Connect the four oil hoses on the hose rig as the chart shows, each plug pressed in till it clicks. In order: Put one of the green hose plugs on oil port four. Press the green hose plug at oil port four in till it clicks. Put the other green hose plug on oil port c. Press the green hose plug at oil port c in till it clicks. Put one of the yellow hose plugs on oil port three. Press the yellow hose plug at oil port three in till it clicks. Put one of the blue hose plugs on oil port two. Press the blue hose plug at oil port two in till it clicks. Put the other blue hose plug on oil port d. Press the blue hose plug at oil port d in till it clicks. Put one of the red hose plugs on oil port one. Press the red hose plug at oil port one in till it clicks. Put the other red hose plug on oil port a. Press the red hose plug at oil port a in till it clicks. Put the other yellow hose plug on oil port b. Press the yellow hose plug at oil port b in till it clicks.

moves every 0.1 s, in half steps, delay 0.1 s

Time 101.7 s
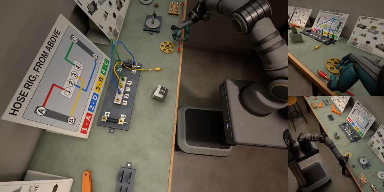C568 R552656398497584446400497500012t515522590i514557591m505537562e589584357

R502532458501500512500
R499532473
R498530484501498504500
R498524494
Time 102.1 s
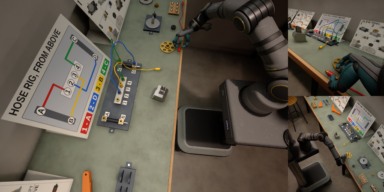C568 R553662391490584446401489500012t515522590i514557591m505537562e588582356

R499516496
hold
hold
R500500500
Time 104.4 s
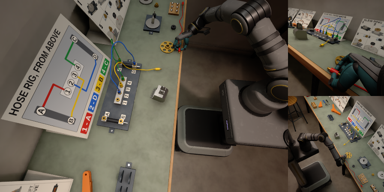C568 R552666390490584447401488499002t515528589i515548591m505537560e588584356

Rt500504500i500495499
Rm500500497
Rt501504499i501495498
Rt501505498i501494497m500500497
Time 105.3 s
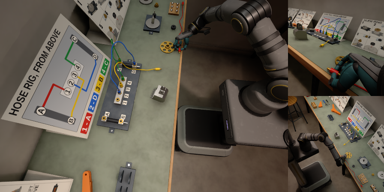C568 R552665390490584447401488499003t515527590i515548591m505537553e588583356

R495446481499502498500
R490434461
R483428434497504497500i501495497
R478424409498504494500t501506498i501494497
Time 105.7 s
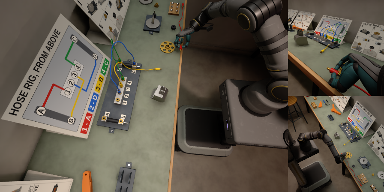C568 R551656386490584447401489500003t515527590i516548592m505538553e588576352

R473424389500504492500t501507497i501493496
R472424375504504493500t501509496i501492495
R470426367509502494500t501510496i502491495
R471428363515500494500t501511495i502490494
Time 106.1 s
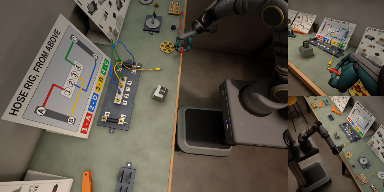C568 R547643367492585448400492503003t515528590i515548591m505538553e590560336

R471428363521498494500
R473428362528496495500t502511495i500488493
R471428365529494499500
R468430368524490504500
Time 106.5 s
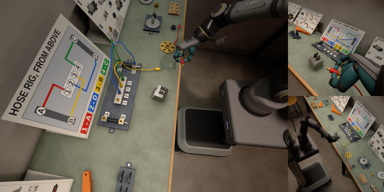C568 R543631344495592461400495502002t514528590i517548592m505538553e607545317

R458430377515484511500
R449432385503478518500
R441440400496474524500
R433448416495472528500
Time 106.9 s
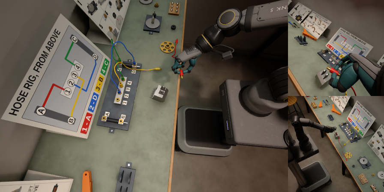C568 R536619322492594468401488491002t515528590i516547592m505538553e626542312

R429460440507476527500
R426474461523484525500
R427486480539494521500
R428496494553504519500
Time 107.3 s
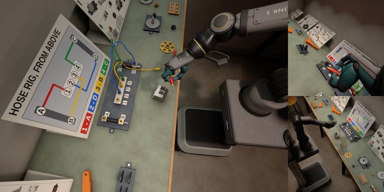C568 R523613312481594472406475477002t515528590i516547592m505538553e623542312

R430502502561508519500
R431506505565508518500
R433510503566506516500
R434516501566502516500
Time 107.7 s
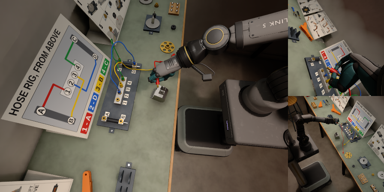C568 R511613313471595506408473471002t515528590i516547592m505538553e619542310

R436520494568498515500
R442528490567492512500e443514463
R445532487568490509500
R447534487568488509500
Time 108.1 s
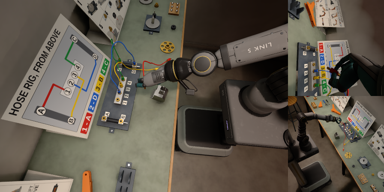C568 R500617313463583541411480460002t515528590i516547592m505538553e610543306

R445536487567488510500
R443542488562488509500
R435552490553490507500
R425562491542492503500
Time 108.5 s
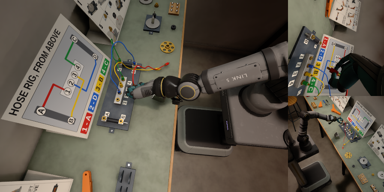C568 R490623311455560566415493448002t515528590i516547592m505538553e599548298

R420572496528496503500
R422580502515498502500
R434580507
R452576513
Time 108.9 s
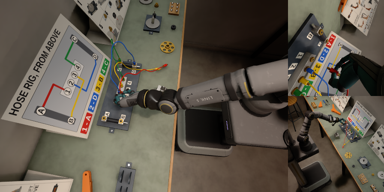C568 R477635310452548574416500445002t515528590i516547592m505538553e584559291

R469560514
R483544515
R492526510t503510496i501491495
Rt502507498i500494497
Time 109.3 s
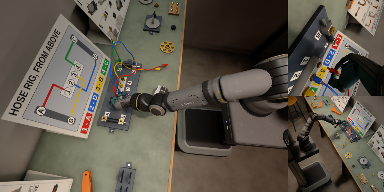C568 R471645312452547574416500445002t515528590i516547592m505538553e575569291

Rt502505498i500495497
R501500504i501495497
hold
hold
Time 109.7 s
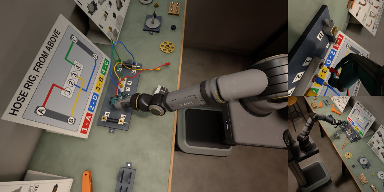C568 R471646312452547574416500445003t517528590i515548592m505538553e574570291

hold
hold
hold
hold
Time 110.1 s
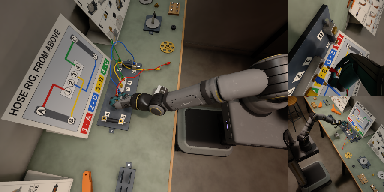C568 R471646312452548574416500445003t517528590i515548592m505538553e574570292

hold
hold
hold
hold
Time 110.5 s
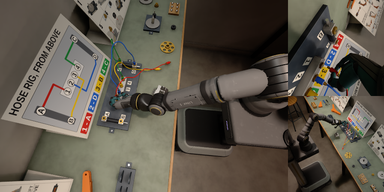C568 R471646312452548574416500445003t517528590i515548592m505538553e574570292

hold
hold
hold
hold
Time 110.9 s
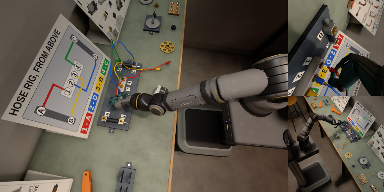C568 R471646312452548574416500445003t517528590i515548592m505538553e574570292

Rt499505499
hold
hold
hold
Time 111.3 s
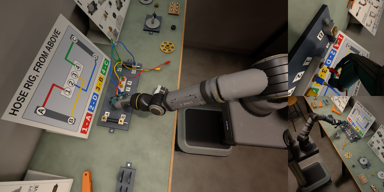C568 R471646312452548574416500445003t516527591i515548592m505538553e574570292

hold
hold
hold
hold
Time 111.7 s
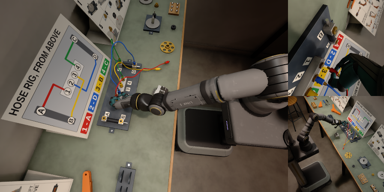C568 R471646312452548574416500445003t516527591i515548592m505538553e574570292

hold
hold
hold
hold
